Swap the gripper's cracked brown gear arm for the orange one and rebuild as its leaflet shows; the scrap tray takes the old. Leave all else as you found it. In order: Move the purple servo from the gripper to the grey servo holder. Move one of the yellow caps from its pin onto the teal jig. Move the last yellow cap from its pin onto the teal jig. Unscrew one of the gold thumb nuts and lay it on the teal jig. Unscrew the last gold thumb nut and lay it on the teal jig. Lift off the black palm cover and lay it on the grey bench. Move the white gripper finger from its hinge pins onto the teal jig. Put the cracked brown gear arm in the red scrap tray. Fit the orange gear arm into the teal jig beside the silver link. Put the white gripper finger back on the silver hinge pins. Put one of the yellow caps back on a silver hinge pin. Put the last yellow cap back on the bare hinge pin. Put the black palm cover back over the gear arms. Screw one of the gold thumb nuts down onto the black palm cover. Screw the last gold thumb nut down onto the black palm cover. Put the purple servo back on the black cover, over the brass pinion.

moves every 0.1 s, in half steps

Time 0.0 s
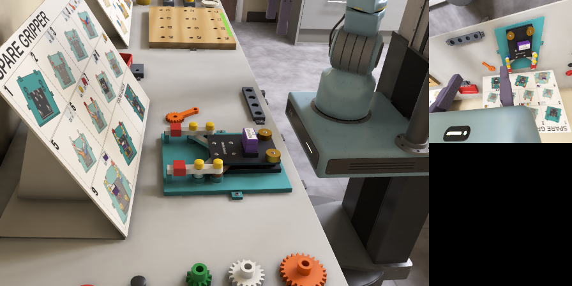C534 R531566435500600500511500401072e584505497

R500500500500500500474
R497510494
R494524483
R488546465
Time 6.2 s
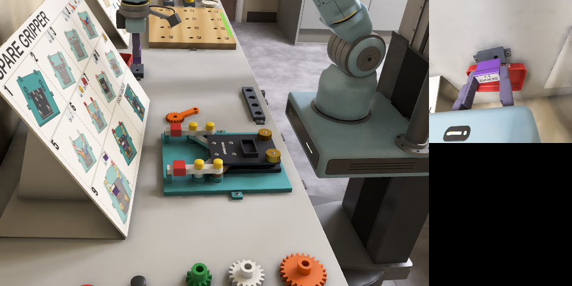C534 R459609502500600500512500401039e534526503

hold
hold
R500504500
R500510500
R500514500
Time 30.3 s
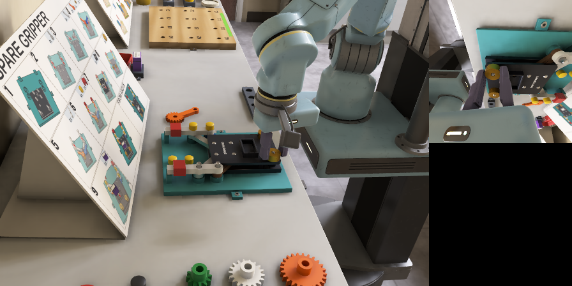C534 R529613408500600500410500456025e581524458

R505500491500394500500
R507500493500394500500
R507500495500394500500
R510500497500394500500
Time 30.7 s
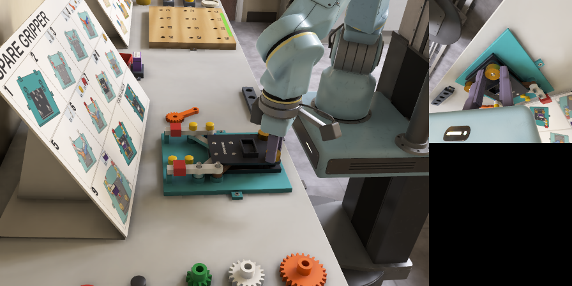C534 R531613407500600500470500405025e576523462

R510500499500392500500
R508500501500394500500
R508500503500394500500
R507500505500394500500
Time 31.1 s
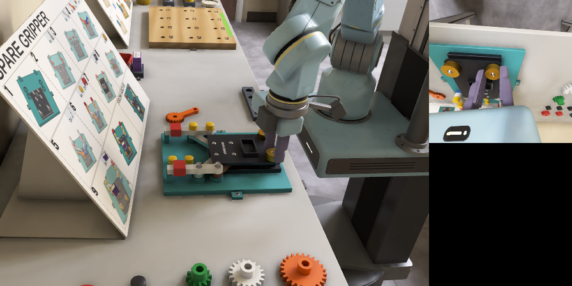C534 R533613407500600500547500412025e571521466

R507500507500396500500e486494518
R505500507500394500500e486494518
R503500510500392500500e480494520
R501500510498392500500e478496521
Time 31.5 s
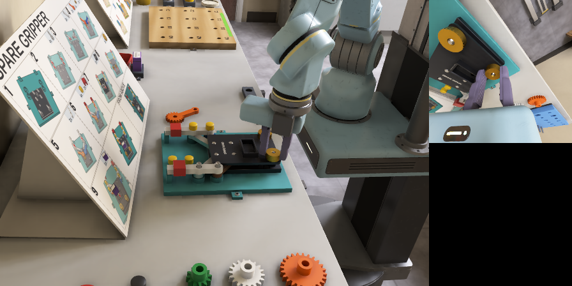C534 R535613409500600500596501473025e567520470

R499500510498392500500
R497500508500394500500
R495500509500394500500
R493500509500392500500
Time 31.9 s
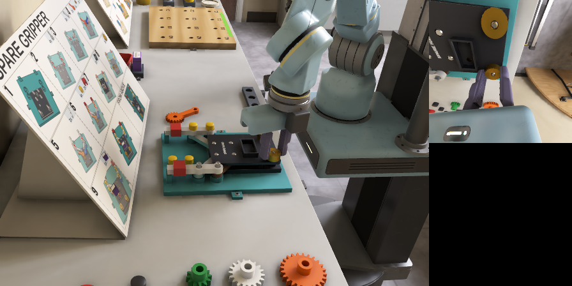C534 R534613411499600500587501550025e562519475

R491500507500392500500
R491500505500392500500
R490500503500394500500
R488500501500394498500
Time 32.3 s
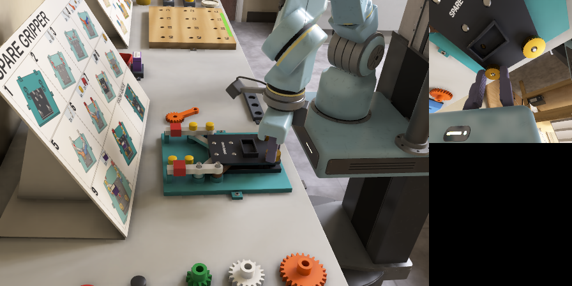C534 R533613412499600500533500594025e556520479

R490500499500404498500
R492500497500422498500
R494500497500448500500
R498500498500476500500
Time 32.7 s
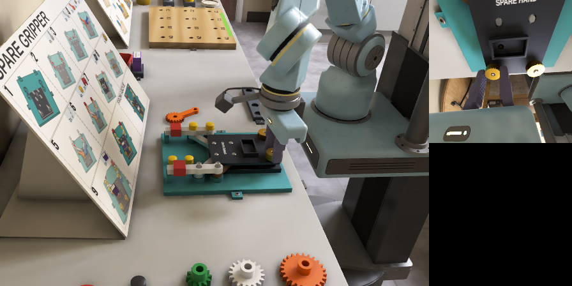C534 R531613412500600500473500596025e551522481

hold
hold
R500500498500500500510
R500500498500500500506
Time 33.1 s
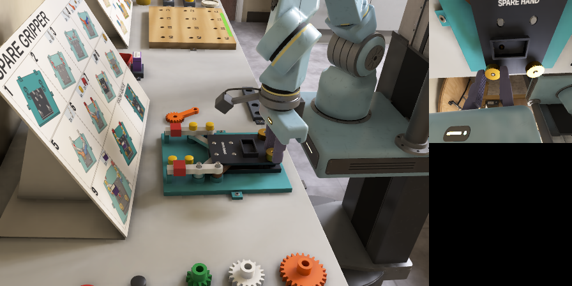C534 R531613412500600500472500596029e550522481

hold
hold
R500498498498504500500
R502490502498516500500
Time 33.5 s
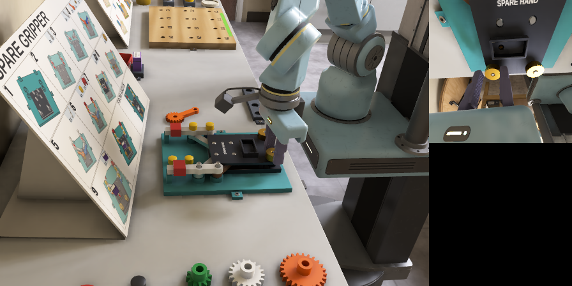C534 R531613413500600500473500596031e550522481

R504484504500534500500
R508488503500560500500
R510494501500582500500
R512498499500596500500
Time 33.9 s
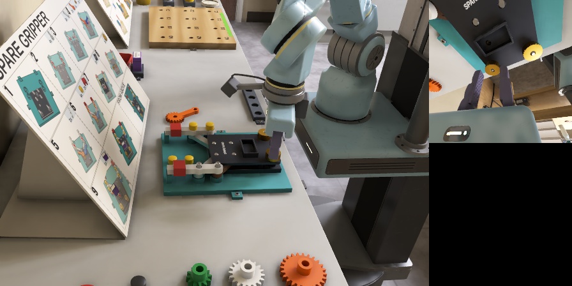C534 R532610413499600500524501597031e555520481

R512500497500602500500
R511500493500604500500
R511498491500604500500
R509500489500604500500
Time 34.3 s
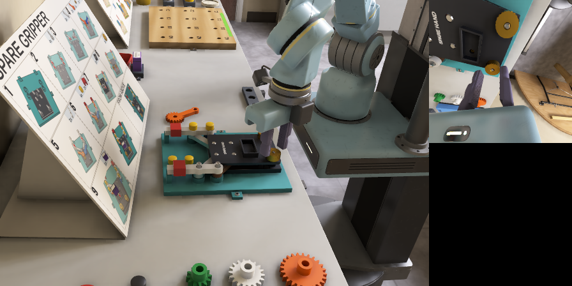C534 R535610411499600500585501552031e561519478

R507500487500606500500e531500476
R503500488500602500500
R500500486500604500500
R497502488502604500500
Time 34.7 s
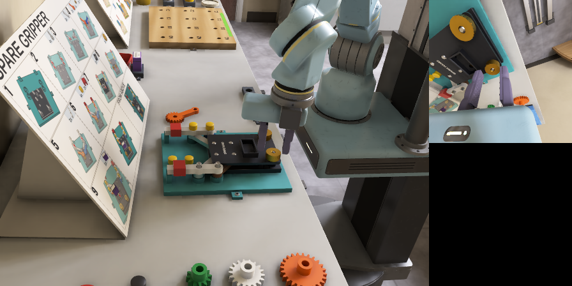C534 R535610409499600500597501477031e566519473

R496502486502606500500
R495500489500604500500
R491500491500604500500
R489500493500604500500
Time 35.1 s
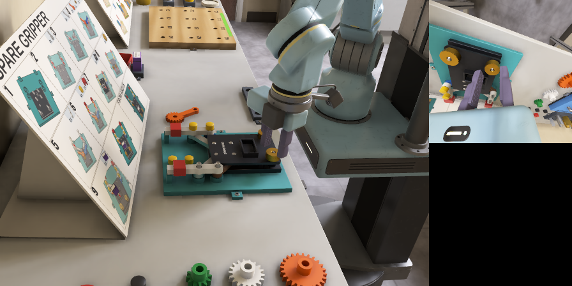C534 R533610406500600500552500414031e570520468

R487500493500606500500
R488500497500604500500
R486500500500604500500
R486500502500602500500
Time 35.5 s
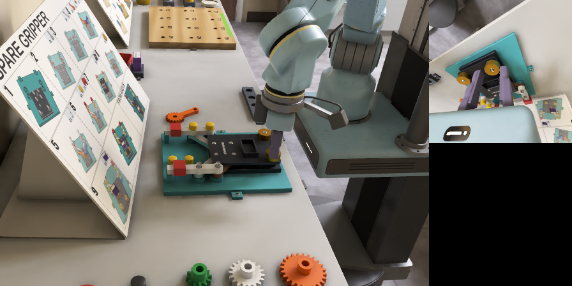C534 R531610406500600500476500403031e574522464

R486500504500604500500
R489500507500604500500e526506481
R491500509500604500500
R493500511500604500500
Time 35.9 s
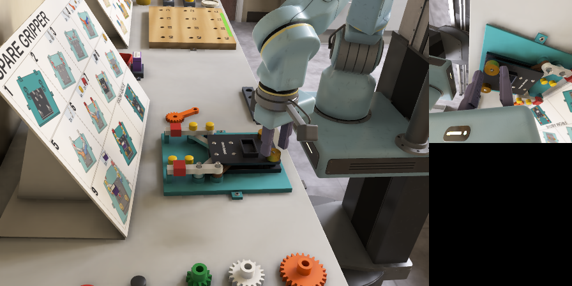C534 R529610407500600500414500448031e579523460

R493500513500604500500
R495500513500604500500
R499502512500602500500
R502502514500600500500
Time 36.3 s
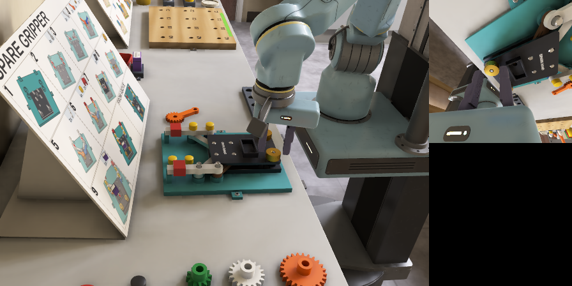C534 R528610410500600500403500523031e585524457

R503504512500590500500
R503510508500568500500
R505516506500546500486
R504512502500522500500
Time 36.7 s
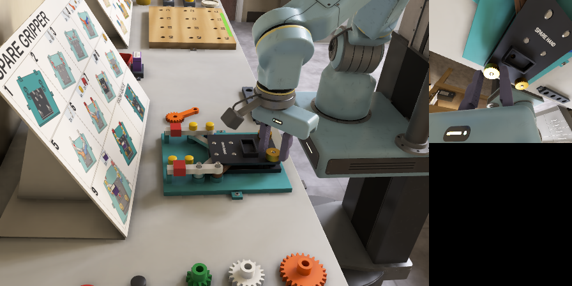C534 R529613412500600500423500564028e589526454

R504504498
hold
R500500498500496500500
R498500496500474500500
